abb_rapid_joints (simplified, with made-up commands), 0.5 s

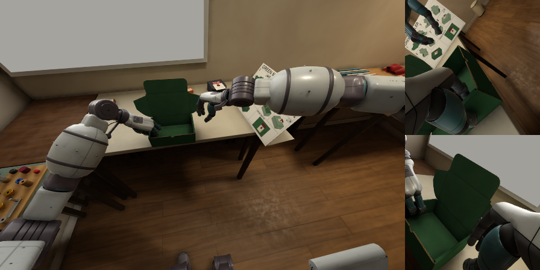R joints 106 58 -99 121 48 -42 59, 668 -109 166, 10 21 -97, 89 42 18, 25, tips 21 35 153, 30 81 154, 6 81 155. L joints 49 35 -24 102 69 -81 -65, 697 187 55, 31 3 -95, 1 100 4, 4, tips 21 -56 151, 29 -80 154, 6 -81 154. Torso joints 503. Base. Head -10 50. Camera 172 -16 618, 63 -11 -77, -17 -98 0
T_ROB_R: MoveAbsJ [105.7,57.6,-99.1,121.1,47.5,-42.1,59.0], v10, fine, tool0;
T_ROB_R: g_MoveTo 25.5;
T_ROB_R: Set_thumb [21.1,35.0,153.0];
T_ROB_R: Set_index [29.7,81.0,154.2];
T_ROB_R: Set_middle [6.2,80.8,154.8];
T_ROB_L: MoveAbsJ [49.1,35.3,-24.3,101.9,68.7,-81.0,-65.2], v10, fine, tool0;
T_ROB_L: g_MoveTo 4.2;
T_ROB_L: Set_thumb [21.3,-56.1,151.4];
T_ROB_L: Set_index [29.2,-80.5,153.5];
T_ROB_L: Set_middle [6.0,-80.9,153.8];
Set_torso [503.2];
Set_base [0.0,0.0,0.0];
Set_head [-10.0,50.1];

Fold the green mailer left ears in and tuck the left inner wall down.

T_ROB_R: MoveAbsJ [105.7,57.5,-99.1,121.0,47.7,-42.1,59.0], v300, fine, tool0;
T_ROB_R: g_MoveTo 25.1;
T_ROB_R: Set_thumb [21.4,35.7,153.3];
T_ROB_R: Set_index [29.7,80.1,155.0];
T_ROB_R: Set_middle [6.2,80.7,154.8];
T_ROB_L: MoveAbsJ [49.1,35.3,-24.2,101.8,68.8,-81.0,-65.3], v300, fine, tool0;
T_ROB_L: g_MoveTo 0.2;
T_ROB_L: Set_thumb [23.0,-70.2,145.9];
T_ROB_L: Set_index [29.8,-69.9,150.6];
T_ROB_L: Set_middle [6.2,-73.7,150.9];
Set_base [88.8,70.4,-0.2];
